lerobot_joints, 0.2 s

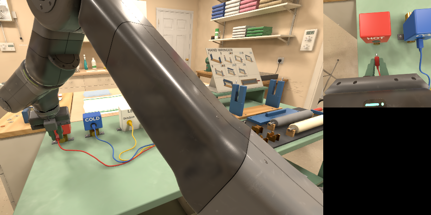R joints -49 56 58 -17 48 43, 613 475 953, 38 11 -92, 28 -96 0, 13. Torso joints 471. Camera -8 189 1260, 93 -17 -33, -18 -98 0
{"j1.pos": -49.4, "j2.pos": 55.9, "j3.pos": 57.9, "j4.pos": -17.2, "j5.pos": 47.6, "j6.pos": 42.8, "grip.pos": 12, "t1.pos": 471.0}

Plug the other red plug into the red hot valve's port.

{"j1.pos": -48.6, "j2.pos": 58.3, "j3.pos": 53.3, "j4.pos": -16.9, "j5.pos": 50.0, "j6.pos": 42.6, "grip.pos": 0, "t1.pos": 471.0}
